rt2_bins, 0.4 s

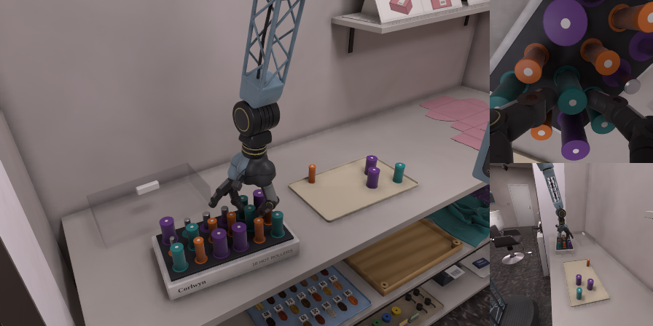R 672 257 123, 9 5 -99, 87 49 10, 30, tips 0 -28 175, 30 99 175, 0 26 178, -30 99 175. Camera -17 663 750, 74 -43 -52, -53 -85 -5

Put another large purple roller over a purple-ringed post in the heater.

0 131 97 152 128 128 128 190 128 125 128 128 145 117 128 130 128 128 145 117
